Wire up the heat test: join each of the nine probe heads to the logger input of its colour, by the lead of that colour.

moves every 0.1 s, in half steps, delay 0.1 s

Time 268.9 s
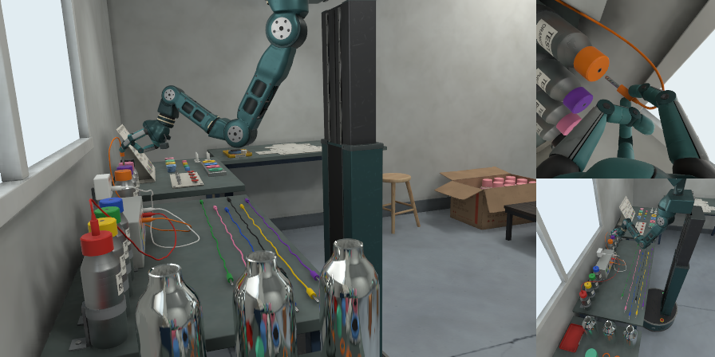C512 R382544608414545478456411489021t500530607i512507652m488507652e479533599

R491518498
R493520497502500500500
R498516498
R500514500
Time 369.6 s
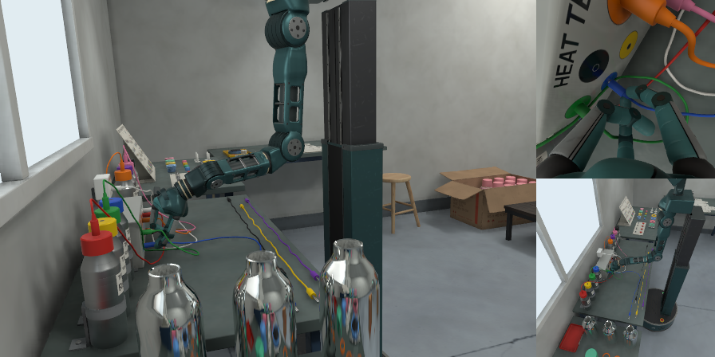C512 R419601539456589489586545523016t500530605i508505652m491505653e515544583

R476496493
R471496490
R467494489
R467492489
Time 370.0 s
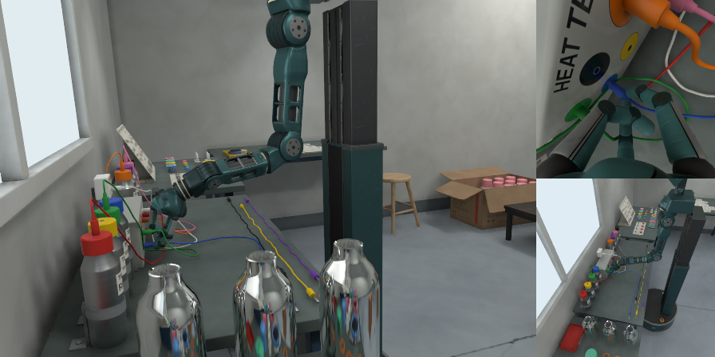C512 R418602539457590489587544523016t500530606i508505652m491505652e513544582

hold
hold
R484492493
R493492495
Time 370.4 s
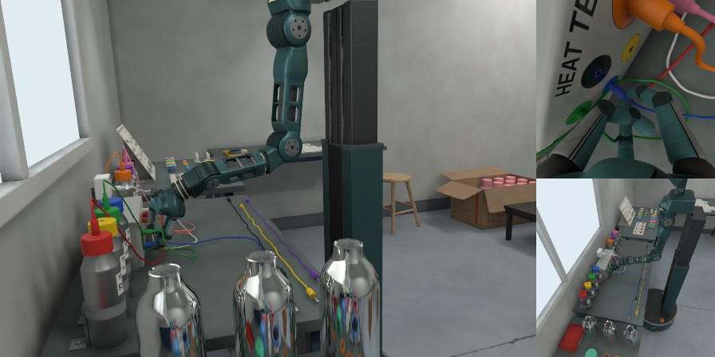C512 R418602539458590489587544523016t500530605i508505652m491505653e513544582

R498494498
R502494500
R502494500
hold
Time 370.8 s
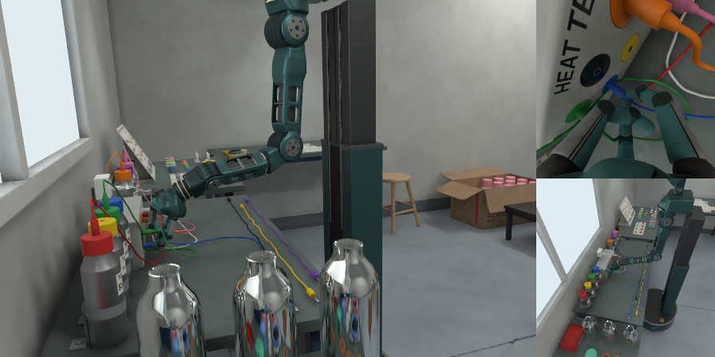C512 R418602539456589489586545523016t500530606i508505652m491505653e514544583

hold
hold
hold
R502492498
hold
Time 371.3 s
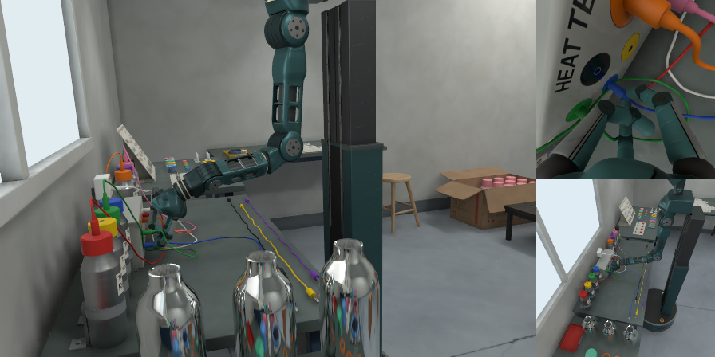C512 R418602539456589489586545523016t500530605i508505652m491505653e514544583

R502492500
hold
hold
Rt500500501i509505500m492504500
Rt500499500i510506499m490506499
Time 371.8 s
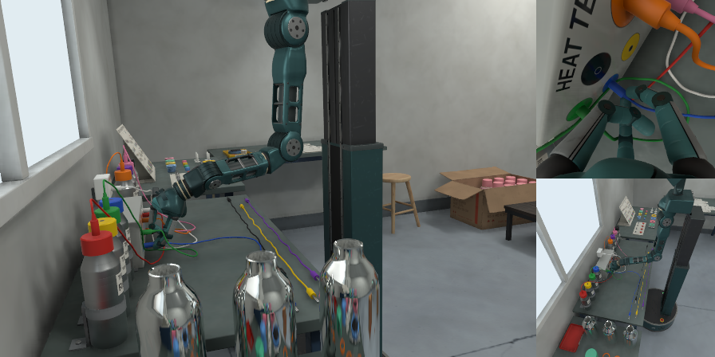C512 R418601538456589489586545523018t500530606i509505652m490506653e514544583

R504494499i510506499m490506499
Rt500500499i508504500
Ri501501501m500500501
Rt500500501i498499501
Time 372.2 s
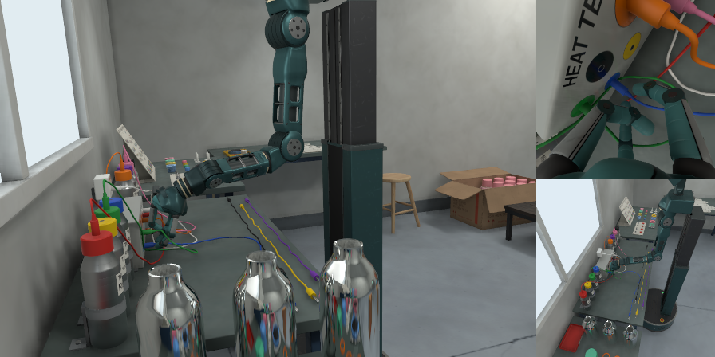C512 R419600538456589488586546523032t500529605i519511651m481511652e515544583

Rt500500501i496498501m503498500
Rm502499500
hold
hold
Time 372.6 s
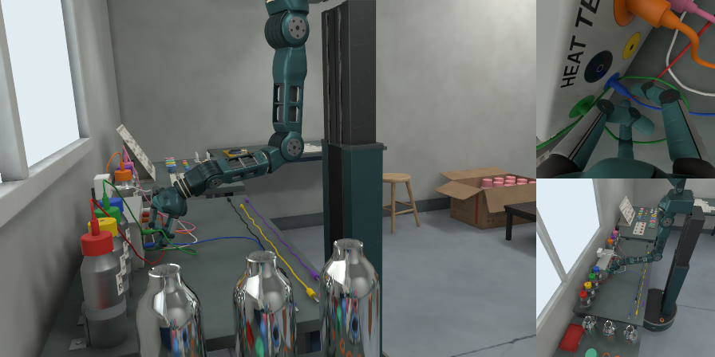C512 R419601538456589489586546523027t500529606i516509652m484509653e515544583

hold
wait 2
R498504500
hold
hold
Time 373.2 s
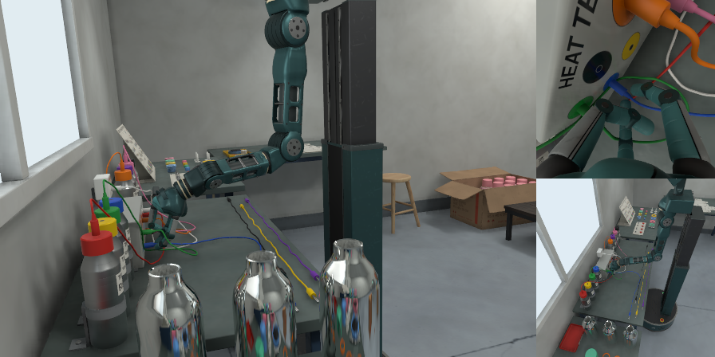C512 R419601538456589489586546523027t500529606i515509652m484509653e514544583

hold
R509480502496502499500
R517458502491506498500
R533440499476514495500
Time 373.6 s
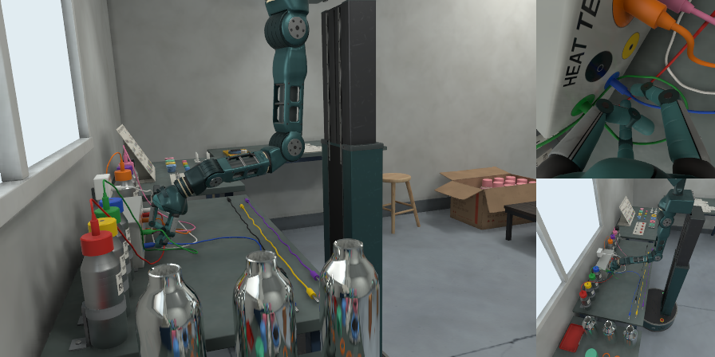C512 R420597539456589487587546519027t500529606i515509652m484509653e517544584

R545430492461522488500
R552430486447528483500
R553434478438532481500
R548442475434532478500
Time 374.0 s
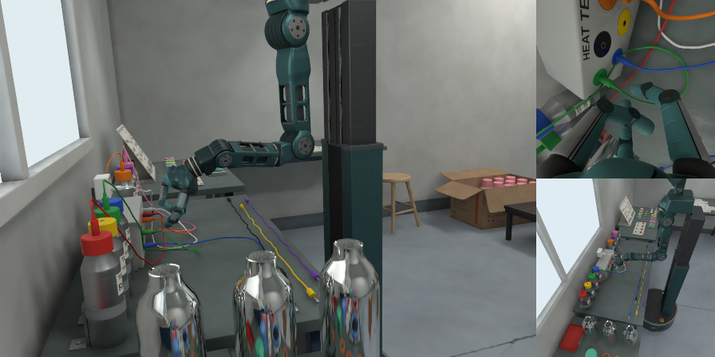C512 R431582535460584463592538486027t500529606i515509652m484509653e525544590

R543448470433532476500
R538456467435530473500
R537464463434528471500
R535472462435528467500
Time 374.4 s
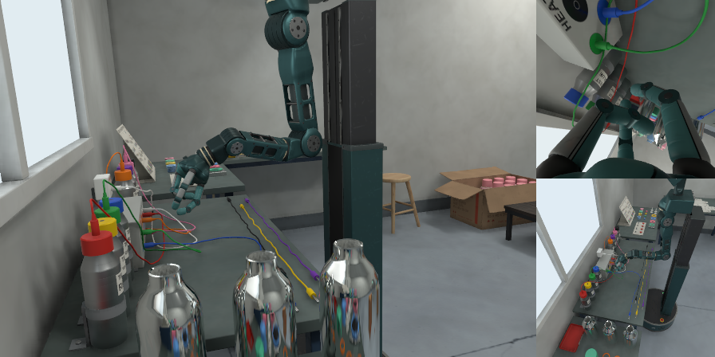C512 R439572527462565434589506454027t500529606i515509652m484509653e531543594

R532478458437526463500
R531484456438524458500
R531490454441524456500
R531494454443522453500
